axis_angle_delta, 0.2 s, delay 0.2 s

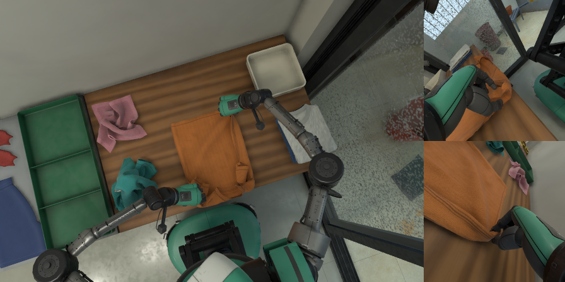R 620 -233 20, 19 -1 -98, 9 100 1, 0, tips 5 41 123, 18 51 126, 6 45 62, -10 43 56, -22 42 51. L 323 -8 45, -5 -13 -99, 25 96 -14, 14, tips 15 -26 124, 15 -67 125, 6 -43 74, -10 -41 66, -21 -39 60. Base. Camera 341 -74 1164, 16 -5 -99, -32 -95 0

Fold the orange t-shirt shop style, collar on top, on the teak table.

right position: 0.0 0.0 0.0; gripper: 0.1; thumb: 1.1 1.5 -0.4; index: 0.2 -1.6 -0.7; middle: 0.0 0.0 0.0; ring: 0.0 0.0 0.0; little: 0.1 -0.1 0.0
left position: 3.6 1.5 6.1; rotation: 0.66 -0.17 0.73 5.5; gripper: 1.4; thumb: 0.0 0.0 0.0; index: 0.0 0.0 0.0; middle: 0.0 0.0 0.0; ring: 0.0 0.0 -0.1; little: 0.0 0.0 0.0
base: 0.0 0.0 0.0
